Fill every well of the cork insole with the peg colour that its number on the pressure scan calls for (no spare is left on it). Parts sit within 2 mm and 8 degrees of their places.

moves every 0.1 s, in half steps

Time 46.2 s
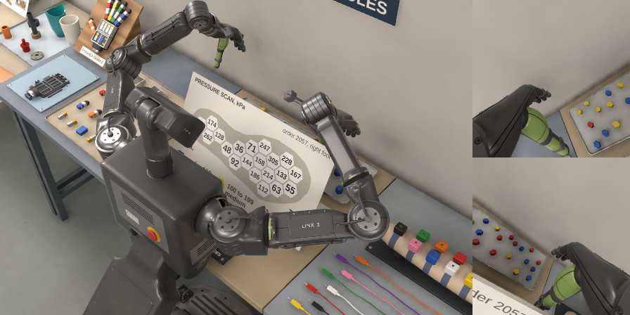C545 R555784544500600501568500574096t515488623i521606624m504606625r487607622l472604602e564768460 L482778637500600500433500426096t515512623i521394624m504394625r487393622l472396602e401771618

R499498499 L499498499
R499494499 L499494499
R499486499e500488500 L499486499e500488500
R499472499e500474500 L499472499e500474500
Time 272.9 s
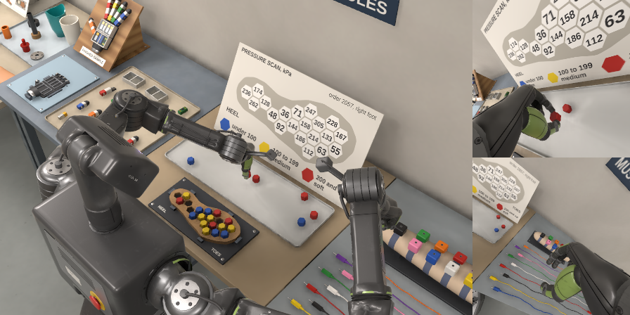C545 R559753443486598490570518569038t515521624i524573625m506573625r490540566l479539559e542732361 L491826556500600501480501402008t515470624i516439626m506456569r490459561l478460555e414753545

L391500472499534501500e384488524
L392500473500534500500e383486514
L392500473499534499500e378486504
L392498473497534500500e374482495
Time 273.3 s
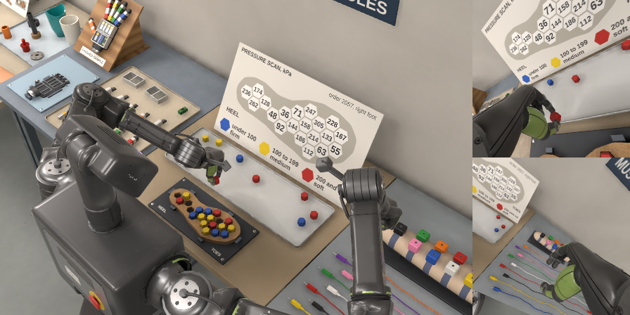C545 R559753443485598490570518569038t515521624i524573625m506573625r490540566l479539559e542732360 L468826550501600501455501410008t515470624i516439626m506456569r490459561l478460555e388750548

L392498473499534501500
L404500476500530500500
L418504478499526501500
L442506485499520501500
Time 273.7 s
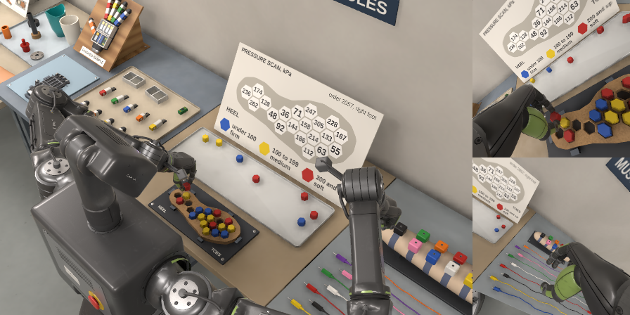C545 R558753443486598490570518569038t515521624i524573625m506573625r490540566l479539559e542732361 L447826545500600500436500423008t515470624i516439626m506456569r490459561l478460555e363747543

L462508491500512500500
L480512495500506500500
L493514499
L497514500
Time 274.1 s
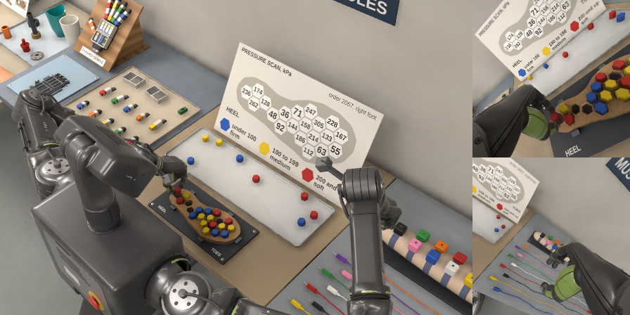C545 R558753443486598490570518569038t515521624i524573625m506573625r490540566l479539559e542732361 L442829544500600501431500427008t515470624i516439626m506456569r490459561l478460555e357748541

L499510499
L499506499
L499502499
hold
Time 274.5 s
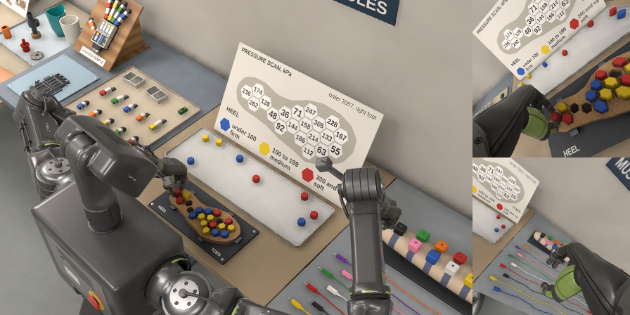C545 R558753443486598489570518569038t515521624i524573625m506573625r490540566l479539559e542732361 L442831544500600500432500427008t515470624i516439626m506456569r490459561l478460555e358749541

hold
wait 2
L501500499
hold
L500498497
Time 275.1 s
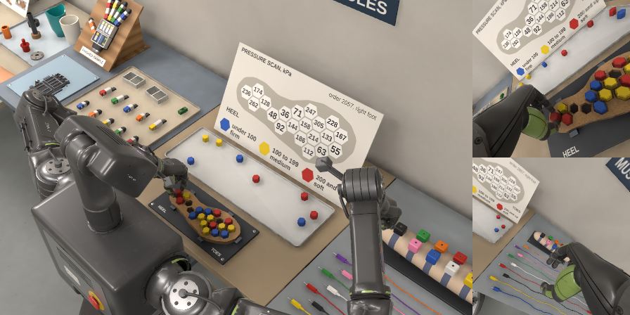C545 R558753443486598489570518569038t515521624i524573625m506573625r490540566l479539559e542732361 L442831544500600500432500427008t515470624i516439626m506456569r490459561l478460555e358749541

hold
hold
L496498501499496499500
L494500503499494499500
L496504501500496500500
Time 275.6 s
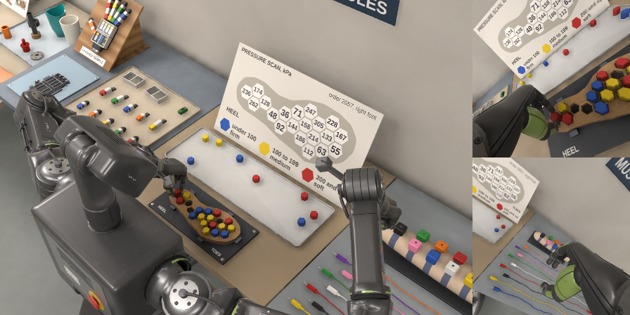C545 R558753443486598490570518569038t515521624i524573625m506573625r490540566l479539559e542732361 L442831544500600500434500425008t515470624i516439626m506456569r490459561l478460555e358749541

L500508500
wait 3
Lt501497499i500503499
L497498500t500499500i500501500
Lt500501500i500499500
Lt500503500i500497500
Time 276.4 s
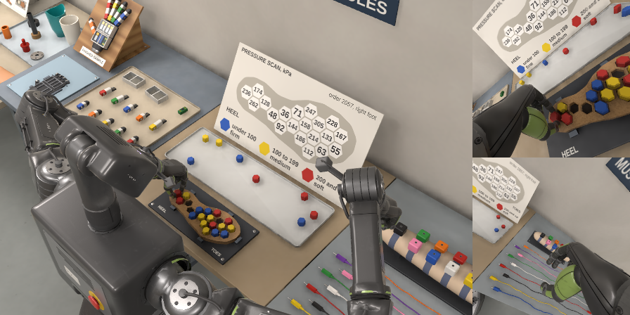C545 R558753443486598490570518569038t515521624i524573625m506573625r490540566l479539559e542732361 L442832544500600500434500425009t515471624i516438626m506456569r490459561l478460555e358749541

Lt500505500i500495500
Lt500507500i500491500m500500502r500500502l500500502
Lt500504500i499493500l500501503
Lm500500502
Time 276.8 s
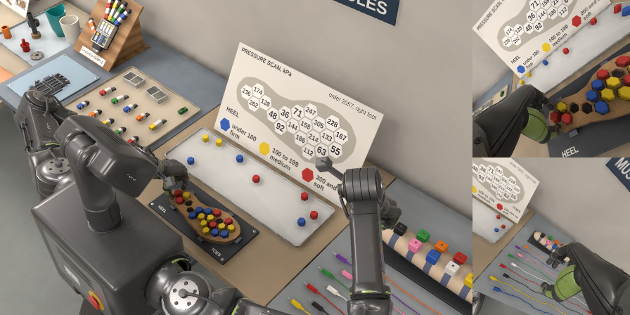C545 R558753443486598489570518569038t515521624i524573625m506573625r490540566l479539559e542732361 L442833544500600500434500425019t515477624i515429626m506456571r490459563l478460557e358749541

Lm500500502r500500502l501501503
Lm500500502r500500502l501500501
L499496499m500500502r500500502l501500501
L499484499i500501500m500500502r500500502
L496472496
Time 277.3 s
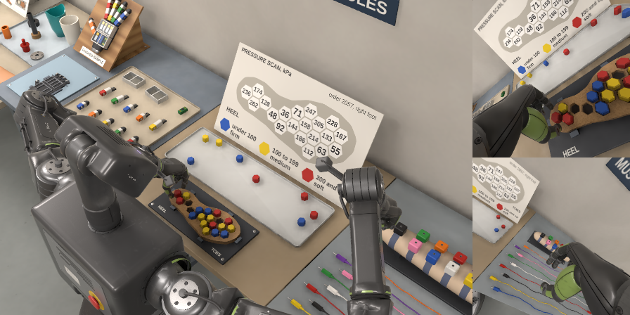C545 R558753443486598489570518569038t515521624i524573625m506573625r490540566l479539559e542732361 L442831544500600500434500425020t515477624i515429626m506457573r490459565l479461559e358749541

L480478483
L467490471
L473500476
L489504492
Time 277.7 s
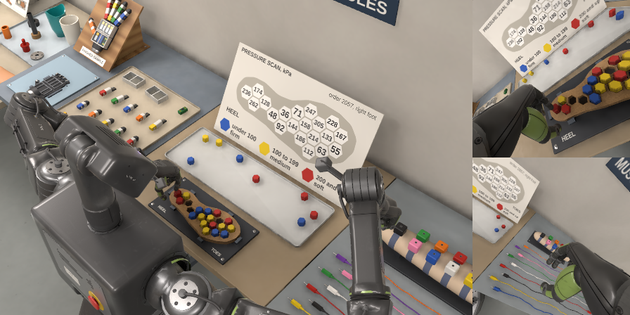C545 R558753443486598490570518569038t515521624i524573625m506573625r490540566l479539559e542732361 L437829540500600500434500425019t515477624i515429626m506457574r490459566l479461559e353748538

L499508499
L500512500
L499516499
L499520499e514500508
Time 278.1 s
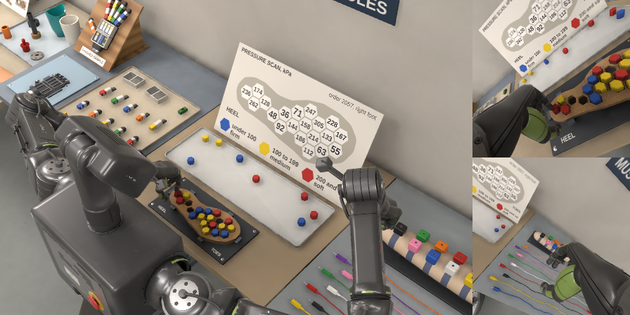C545 R559753443486598490570518569038t515521624i524573625m506573625r490540566l479539559e542732361 L438830540501600501434501425019t515477624i515430625m506457574r490459566l479461559e353749539

L499522499i500499500
L497524497
hold
Li500495501
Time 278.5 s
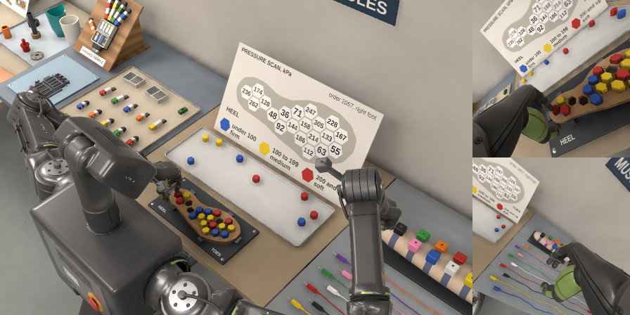C545 R558753442486598490570517569038t515521624i524573625m506573625r490540566l479539559e542732361 L438831541502600502434503425017t515477624i515433624m506457574r490459566l479461559e355748539

Li500494502
hold
L496518496i501493502
L494506497i501492502
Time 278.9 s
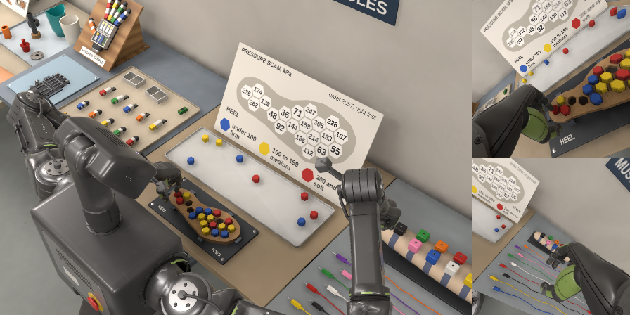C545 R558753442486598490570517569038t515521624i524573625m506573625r490540566l479539559e542732361 L438831541502600502434503425018t515477624i515433624m506457574r490459566l479461559e355749539

L496492496i501491502
L497490497i500492502
L497494497i499499501
L496498496i499504499
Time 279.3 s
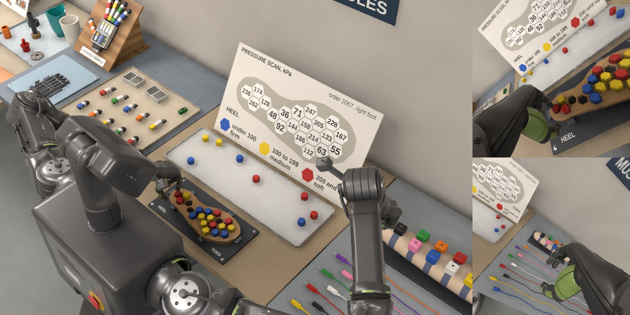C545 R559753443486598489570518569038t515521624i524573625m506573625r490540566l479539559e542732361 L437830540500600500434500425022t515477624i516424627m506457574r490459566l479461559e354748539

L497502494
L499508499i500504499
L500514500
L500516500
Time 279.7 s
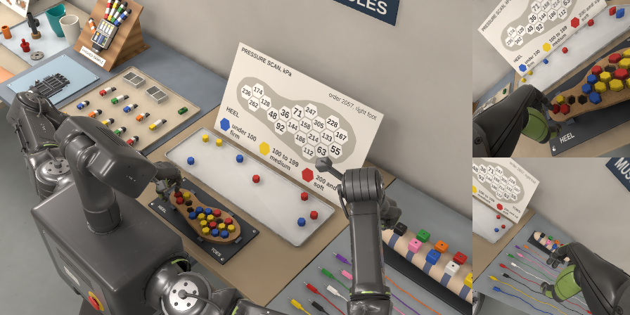C545 R558753443486598490570518569038t515521624i524573625m506573625r490540566l479539559e542732361 L438831540501600501434501425018t515477624i515431625m506457574r490459566l479461559e354748539

L497522500
Li500497501
Li500495502
Li500494502
Li500493502
L496516496i500492502
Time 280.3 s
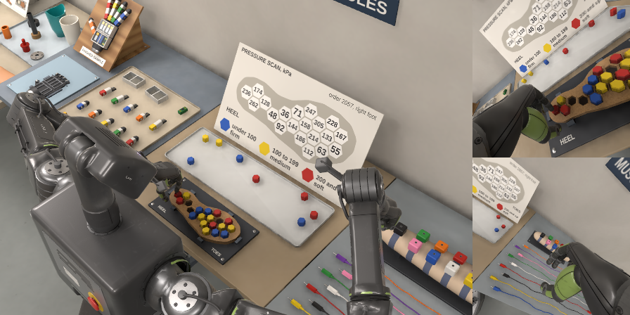C545 R558753442486598490570517569038t515521624i524573625m506573625r490540566l479539559e542732361 L438831541502600502434503425017t515477624i515434624m506457574r490459566l479461559e354749539

L496502496i500491503
L496488499i500491503
L504482513i500492502
L513484524i500501499
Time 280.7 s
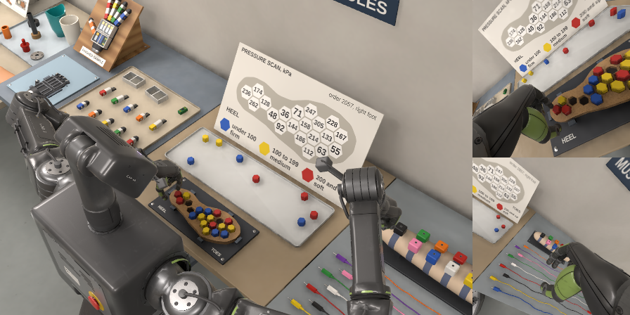C545 R558753443486598489570518569038t515521624i524573625m506573625r490540566l479539559e542732361 L438829542500600500434500425022t515477624i515424627m506457574r490459566l479461559e354748539

L523488542500498500500i500504498
L533494560500496500500i500505499
L542496577500496500500e544492521
L549496587500496500500e553490523
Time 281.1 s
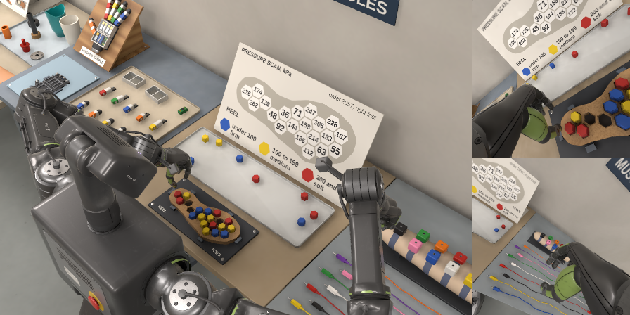C545 R558753443486598490570518569038t515521624i524573625m506573625r490540566l479539559e542732361 L445828554500600500435500424020t515477624i515429626m506457574r490459566l479461559e360747542

L551498591501494499500e554492522
L549498590
L548496589501496501500
L548498591501494501500
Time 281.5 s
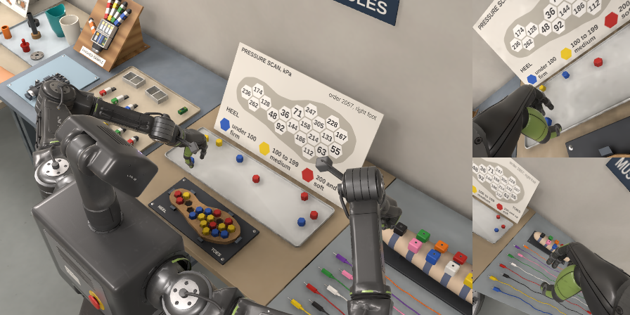C545 R558753443486598489570518569038t515521624i524573625m506573625r490540566l479539559e542732361 L456828574500600499438499422019t515477624i515429626m506457574r490459566l479461559e373746546

L548498591501494499500e575498515
L548498589501496499500
L543500581503496500500
L536508569503496500500
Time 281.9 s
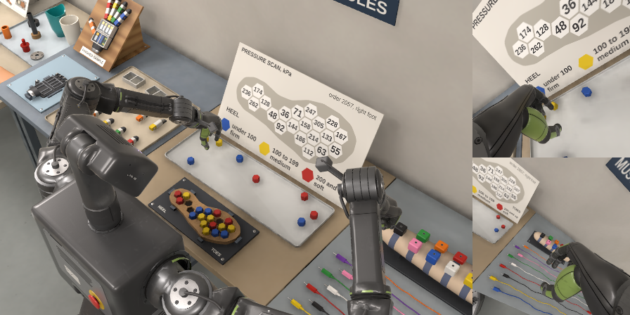C545 R559753443486598489570518569038t515521624i524573625m506573625r490540566l479539559e542731360 L467828594500600499441499419019t515477624i515429626m506457574r490459566l479461559e388746549

L525514549501496499500
L516516532
L507510515
hold
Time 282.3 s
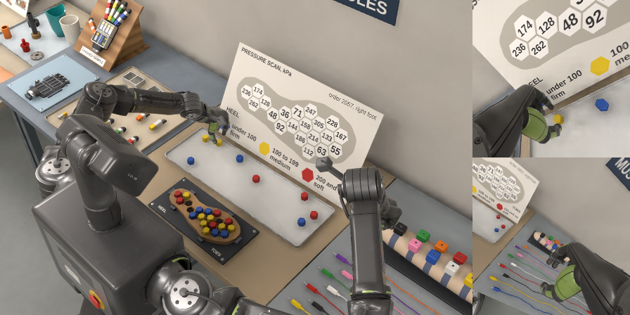C545 R559753443486598489570518569038t515521624i524573625m506573625r490540566l479539559e542731360 L472831602500600500442500419019t515477624i515429626m506457574r490459566l479461559e397750548

hold
hold
L496514499500504500500t500496500i500507499
L496528499500508500500
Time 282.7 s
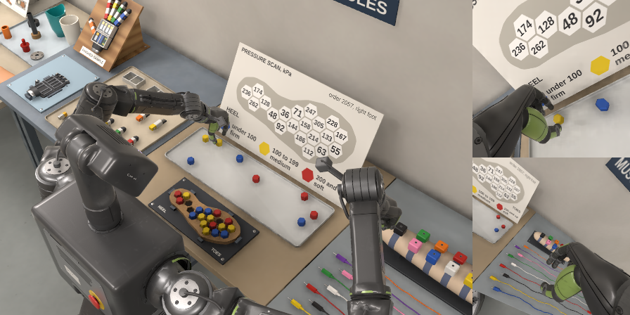C545 R558753443486598490570518569038t515521624i524573625m506573625r490540566l479539559e542731360 L472832602500600500442500419019t515477624i515429626m506457574r490459566l479461559e397750548

L496522499t500496500i500506500
Lt500496500i500504500
L497500497t500496500i500504500
Lt500496500i500505500
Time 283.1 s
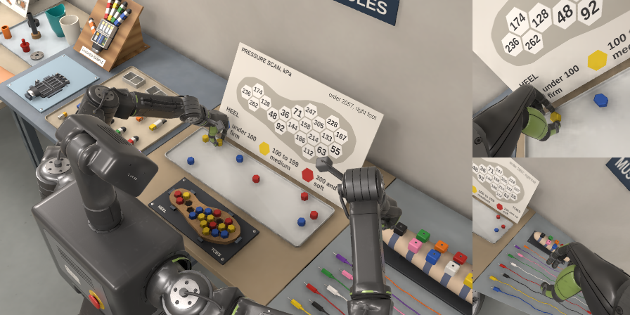C545 R558753443486598490570518569038t515521624i524573625m506573625r490540566l479539559e542731360 L471835602500600500439500421010t515471624i516437625m506457574r490459566l479461559e397752548

Lt500496500i500503500
Lt500497499i500503499r500500499
Lt500496499m500500497r500500497l500500498
L499496499t500494499i501506499
L497484497i501506499m500500497r500500497l500500497
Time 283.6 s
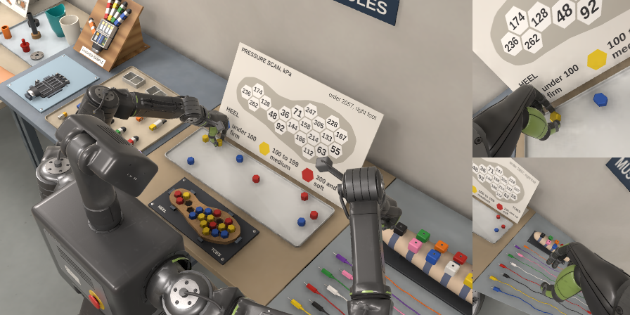C545 R558753443486598489570518569038t515521624i524573625m506573625r490540566l479539559e542731360 L471836602500600500439500421008t515470624i515439626m507456572r490459564l479461558e397752548

L496468496m500500497r500499497
L494460486500502500500e484472504
L491458472
L484468451500502500500
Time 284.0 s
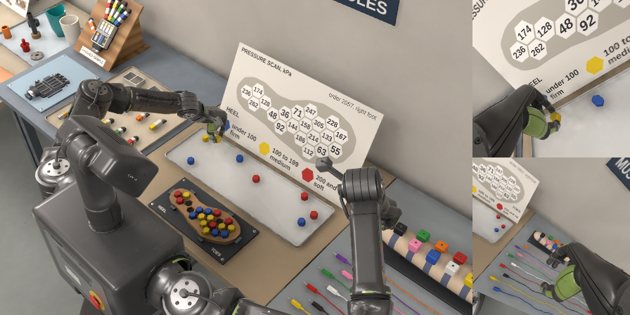C545 R558753443486598489570518569038t515521624i524573625m506573625r490540566l479539559e542732360 L470828599500600500439500421008t515470625i516439626m507456569r490459561l479461556e393747549

L477478432
L471490416500504500500
L468496404
L469500400500504500500e453498494
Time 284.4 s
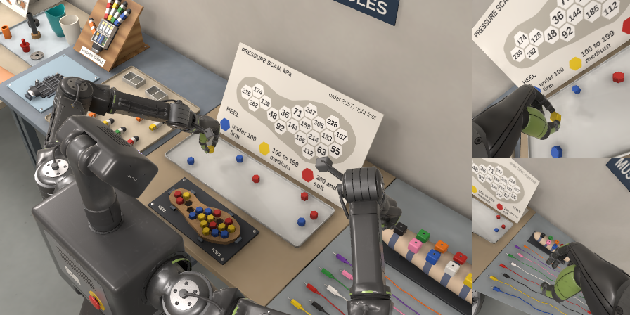C545 R558753443486598490570518569038t515521624i524573625m506573625r490540566l479539559e542732361 L465826582500600501437501422008t515470625i516439626m507456569r490459561l479461556e381745548

L469500400499506501500e462498493
L468500399e463504492
L466500400497504500500e469506492
L468498401499504499500
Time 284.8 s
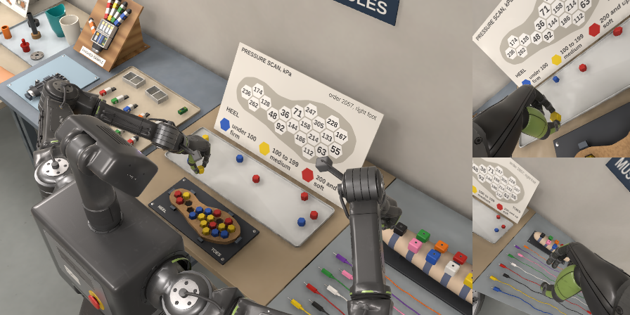C545 R558753443486598490570518569038t515521624i524573625m506573625r490540566l479539559e542731361 L458826560500600501435501424008t515470625i516439626m507456569r490459561l479461556e372745546

L469498403500506500500
L472500411
L475504423499504501500
L481506442
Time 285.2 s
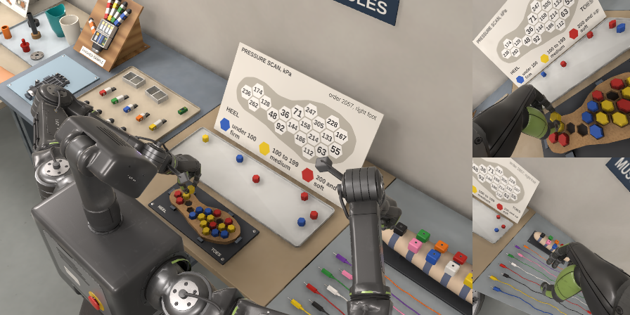C545 R558753443486598490570518569038t515521624i524573625m506573625r490540566l479539559e542732361 L452826541500600501432501426008t515470625i516439626m507456569r490459561l479461556e368748545

L487508465
L493514482
L497520494e514504503
L499520499
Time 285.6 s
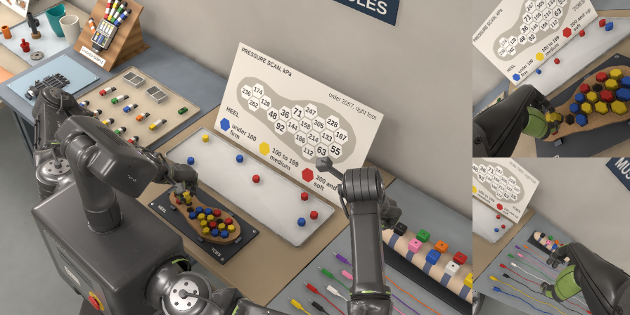C545 R558753443486598490570518569038t515521624i524573625m506573625r490540566l479539559e542732361 L451830536500600500432500427008t515470625i516439626m507456569r490459561l479461556e369750545

L500516500
L499510499
L497504500
hold
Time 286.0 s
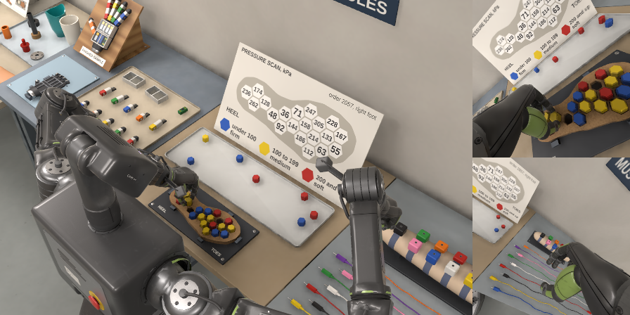C545 R558753443486598489570518569038t515521624i524573625m506573625r490540566l479539559e542732361 L451832536500600500432500427008t515470625i516439626m507456569r490459561l479461556e370751545

L499500499
hold
Lt502495498m500500499l500499499
Lt501496499i500504499
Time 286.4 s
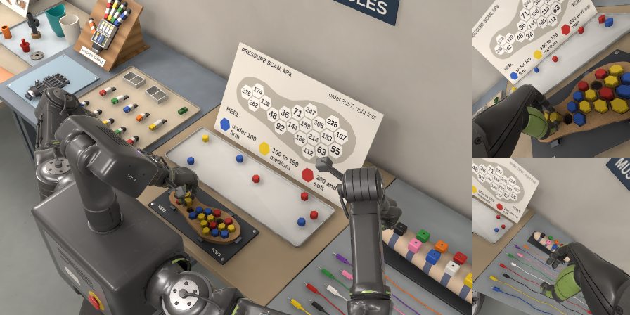C545 R558753443486598490570518569038t515521624i524573625m506573625r490540566l479539559e542732361 L451833536500600500432500427008t515470625i516439626m507456569r490459561l479460556e370751545

Lt500499500i500501500m499500500l501500500
L499498501t499501500i500499500m500500501l500501501
Lt499503500i500497500
Lt500505500i500495500
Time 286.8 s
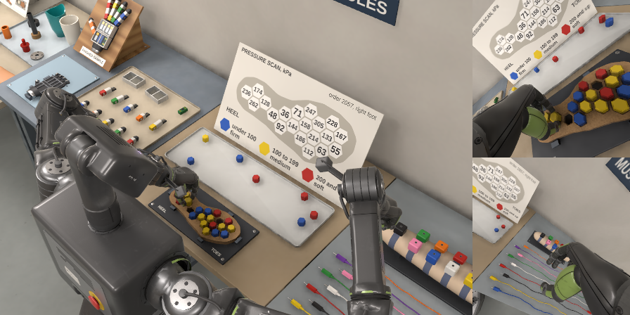C545 R558753443486598490570518569038t515521624i524573625m506573625r490540566l479539559e542732361 L451833536500600500432500427010t515472625i515438626m506456569r490459561l478461556e370751545

Lt500508499i500490499m500500502r500500502l500500502
Lt500505500i499493500m500501503r500501503
Lt500502500m500501503r500502503
Lm500500502r500501503l501500502
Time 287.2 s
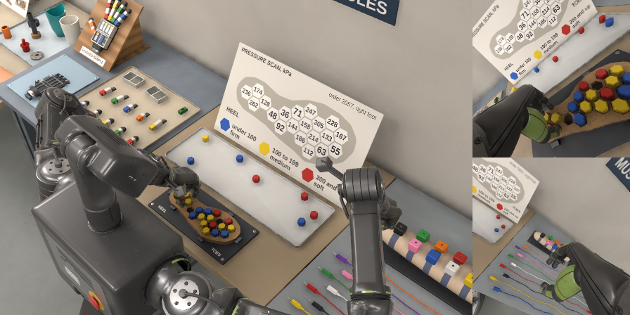C545 R558753443486598490570518569038t515521624i524573625m506573625r490540566l479539559e542732361 L451833536500600500432500427020t515478625i515429626m507457572r490460564l478461558e370751545

Lm500500502
Lt500499500
Lt500494500i500508500r500500501
L499502499
L499506499t500494500i501509499
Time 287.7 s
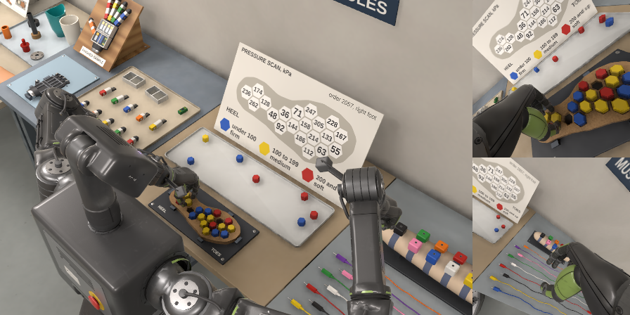C545 R558753443486598490570518569038t515521624i524573625m506573625r490540566l479539559e542732361 L451833536500600500432500427012t515473625i515435626m507457574r490460566l479461559e370751545

Lt500495500i501509499
Lt500495500
Lt500500499i500504500
Lt500497499i500502499r500500499
